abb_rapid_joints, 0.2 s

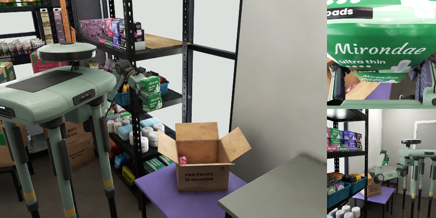R joints -32 80 30 136 57 74 -10, 400 -253 1148, -22 -86 -46, -97 25 1, 87. Torso joints 602. Base. Camera -733 -921 1641, 81 43 -40, 46 -89 -2
MoveAbsJ [-32.4,79.9,30.4,135.9,57.2,74.2,-9.5], vmax, fine, tool0;
g_MoveTo 86.6;
Set_torso [602.0];
Set_base [0.0,0.0,0.0];

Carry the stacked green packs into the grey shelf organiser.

MoveAbsJ [-32.4,79.9,30.4,135.8,57.2,74.3,-9.5], vmax, fine, tool0;
g_MoveTo 85.3;
Set_base [16.4,39.3,0.0];
